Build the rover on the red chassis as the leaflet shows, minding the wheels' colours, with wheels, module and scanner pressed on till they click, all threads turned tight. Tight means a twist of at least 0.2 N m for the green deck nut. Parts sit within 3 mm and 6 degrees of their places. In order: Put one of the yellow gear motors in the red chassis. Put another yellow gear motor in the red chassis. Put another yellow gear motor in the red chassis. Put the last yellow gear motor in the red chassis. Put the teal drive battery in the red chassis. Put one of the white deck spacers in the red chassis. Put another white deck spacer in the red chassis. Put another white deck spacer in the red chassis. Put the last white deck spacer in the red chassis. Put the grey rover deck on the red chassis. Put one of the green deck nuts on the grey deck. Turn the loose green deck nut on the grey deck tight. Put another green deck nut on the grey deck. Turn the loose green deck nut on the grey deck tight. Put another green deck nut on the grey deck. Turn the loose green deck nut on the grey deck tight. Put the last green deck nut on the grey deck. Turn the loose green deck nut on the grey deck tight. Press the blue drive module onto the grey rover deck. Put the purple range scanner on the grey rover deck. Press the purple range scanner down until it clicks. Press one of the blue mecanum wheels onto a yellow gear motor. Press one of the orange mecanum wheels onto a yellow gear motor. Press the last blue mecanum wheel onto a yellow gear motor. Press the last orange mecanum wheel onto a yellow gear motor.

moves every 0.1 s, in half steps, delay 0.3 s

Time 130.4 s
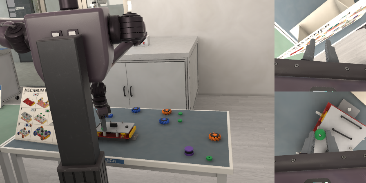C519 R442658562501600499470501595024e495543588 L371595598500600500548500413022e314510555

R500502498500596502500
R500502498502600502500
R502504498502600500500
R502504500500598500500
R502504500500598500500
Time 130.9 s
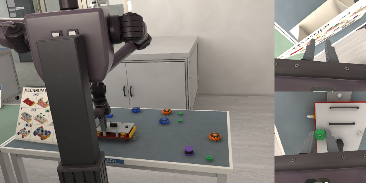C519 R442658562500600499530500596024e500549586 L371594598500600500548500413022e314510555

R502504500500600500500
R502504500500600500500
R502504500500600500500
R504504501500600500500e515526482
R504504501500600500500
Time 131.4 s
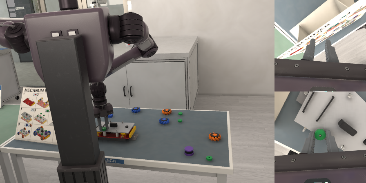C519 R442658561500600500595500531024e507559581 L371594598500600500549500413022e314510555

R504504501502598500500
R504504501502600500500
R506504501500600500500e508514489
R506504501500600500500e503504496
R506504501500600500500e500500498
